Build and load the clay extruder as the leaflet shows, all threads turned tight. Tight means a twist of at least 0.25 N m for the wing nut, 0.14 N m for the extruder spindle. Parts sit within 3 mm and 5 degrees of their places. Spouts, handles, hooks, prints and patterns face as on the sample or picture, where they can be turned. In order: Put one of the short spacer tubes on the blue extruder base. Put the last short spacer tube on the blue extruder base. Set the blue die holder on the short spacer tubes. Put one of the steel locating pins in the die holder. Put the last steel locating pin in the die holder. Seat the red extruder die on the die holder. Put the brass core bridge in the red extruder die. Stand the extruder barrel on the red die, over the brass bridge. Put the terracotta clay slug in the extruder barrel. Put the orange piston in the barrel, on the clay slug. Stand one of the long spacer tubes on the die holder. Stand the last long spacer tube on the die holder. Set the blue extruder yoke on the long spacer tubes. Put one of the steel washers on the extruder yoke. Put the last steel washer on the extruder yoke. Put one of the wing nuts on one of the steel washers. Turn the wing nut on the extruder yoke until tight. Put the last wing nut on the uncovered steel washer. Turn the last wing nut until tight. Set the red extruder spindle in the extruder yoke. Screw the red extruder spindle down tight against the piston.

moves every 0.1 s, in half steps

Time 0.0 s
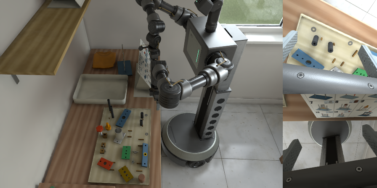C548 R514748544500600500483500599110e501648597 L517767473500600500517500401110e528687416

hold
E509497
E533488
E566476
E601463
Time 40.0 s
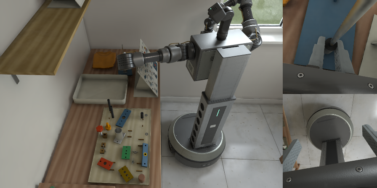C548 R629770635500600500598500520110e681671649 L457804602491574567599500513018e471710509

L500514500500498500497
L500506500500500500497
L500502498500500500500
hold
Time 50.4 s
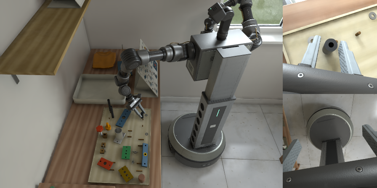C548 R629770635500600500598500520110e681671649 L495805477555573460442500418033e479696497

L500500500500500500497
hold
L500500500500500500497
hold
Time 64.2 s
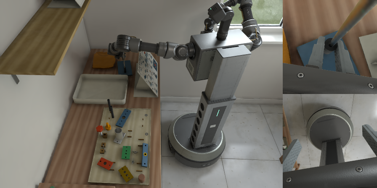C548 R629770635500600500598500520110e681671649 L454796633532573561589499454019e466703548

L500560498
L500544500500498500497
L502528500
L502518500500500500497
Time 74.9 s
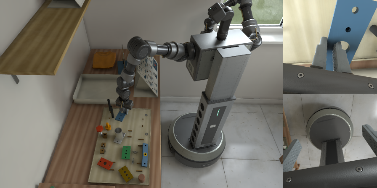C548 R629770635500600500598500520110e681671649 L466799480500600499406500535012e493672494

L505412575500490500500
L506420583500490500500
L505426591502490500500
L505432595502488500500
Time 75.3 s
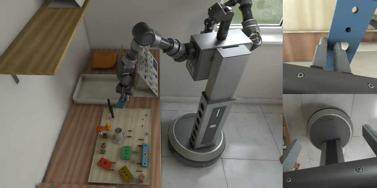C548 R629770635500600500598500520110e681671649 L466783496500600499404500528012e499657503

L507436597500488500500
L507442599500490498500
L506446601502490498500e529470517
L506450601502490500500e530496461
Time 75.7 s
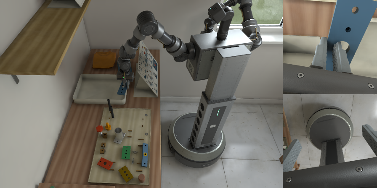C548 R629770635500600500598500520110e681671649 L468771516501600499402501521012e504648512

L506452601502488500500e521508450
L506454601502490500500e503514470
L506456605500490500500e485520487
L505458611500490500500e471528491
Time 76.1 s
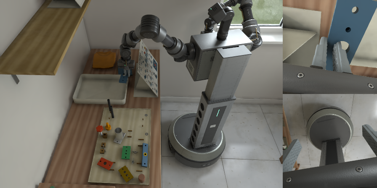C548 R629770634500600500598500520110e681671649 L469761536500600499401500513012e506650505

L505462611500490500500e458536502
L505464611502490500500e444542515
L507466611502490500500e437546528
L507468611502488500500e441534549
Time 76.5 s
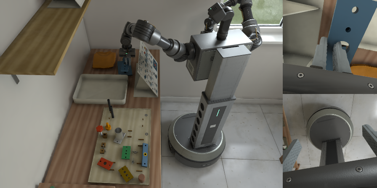C548 R629770635500600500598500520110e681671649 L470754559500600499400500506012e496658508

L507472613500488500500
L507476615500490500500
L509478617502490500500
L509482615502490500500
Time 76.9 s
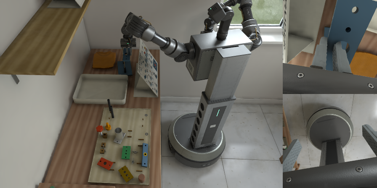C548 R629770635500600500598500520110e681671649 L471749581500600499400500497012e489658525

L507490615502490500500
L505500613502490500500
L506516609502490500500
L507528595502490500500
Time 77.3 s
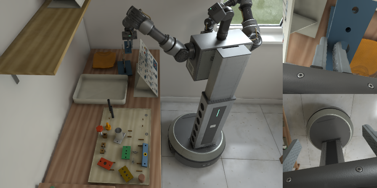C548 R629770635500600500598500520110e681671649 L472749604500600499401500490012e487658546

L504534563
L501532530502496500500
L499520508
L500506500
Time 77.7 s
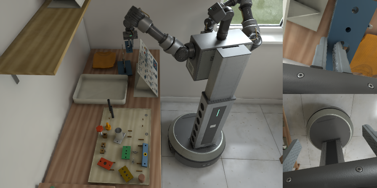C548 R629770635500600500598500520110e681671649 L473756613501600500401501486012e486661555

hold
hold
hold
hold
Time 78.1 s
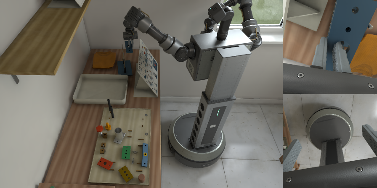C548 R629770635500600500598500520110e681671649 L473756613501600500401501486012e486661555

L490502501
L479504506
L469508511
L465508513500500502500
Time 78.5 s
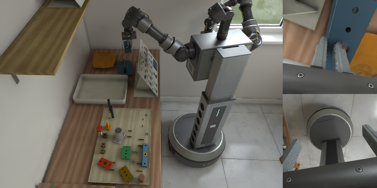C548 R629770635500600500598500520110e681671649 L470757614501600500401501486012e485662557

L460510514
L461510512
L465508511
L473508507
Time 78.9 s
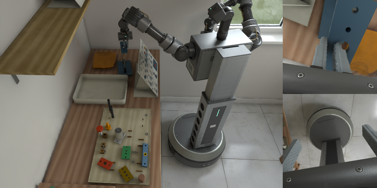C548 R629770635500600500598500520110e681671649 L462759616500600500401500486012e484664561

L485506505
L496508502
L500506500
L502508500
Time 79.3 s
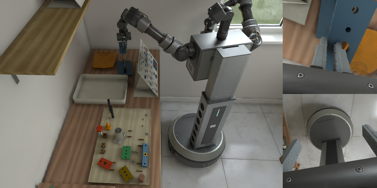C548 R629770635500600500598500520110e681671649 L460761617500600500401500486012e484666562

L502508500498500500500
L500508500
L500504500
hold
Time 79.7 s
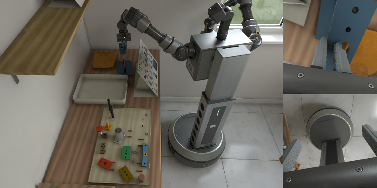C548 R629770635500600500598500520110e681671649 L460763617500600499401500486012e483667563

hold
hold
hold
L500504500
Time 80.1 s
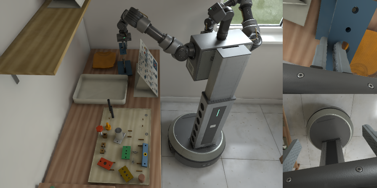C548 R629770635500600500598500520110e681671649 L460763617500600499401500486012e483667563

L500508500
L500510500
L502508500
L502506498
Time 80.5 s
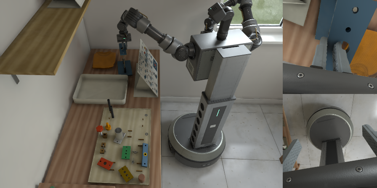C548 R629770635500600500598500520110e681671649 L460764617500600500401500486012e483668563

hold
hold
hold
hold
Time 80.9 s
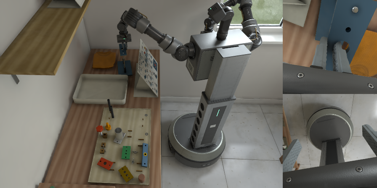C548 R629770635500600500598500520110e681671649 L460765617500600499401500486012e483668564

hold
hold
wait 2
L502514498e500502502
L502532498
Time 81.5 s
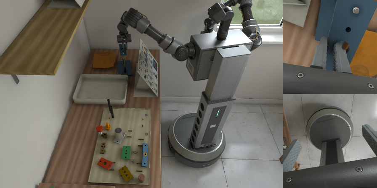C548 R629770635500600500598500520110e681671649 L460766617500600499401500486012e483668564

L500558498
L500572500
L500580500
L500582500
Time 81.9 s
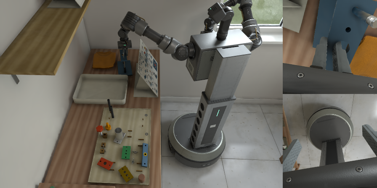C548 R629770635500600500598500520110e681671649 L460781617500600499401500486012e479675567

L502580500
L502578498
L502566500
L500550500
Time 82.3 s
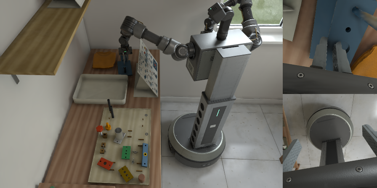C548 R629770635500600500598500520110e681671649 L460796617500600499401500486012e476685571

L500532500
L500518498
L502508498
hold
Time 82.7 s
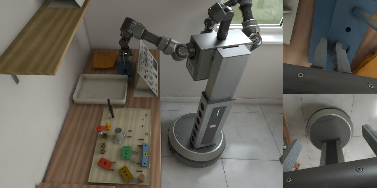C548 R629770635500600500598500520110e681671649 L460800617500600499401500486012e475688572

hold
hold
L500502500500500500510
hold
hold
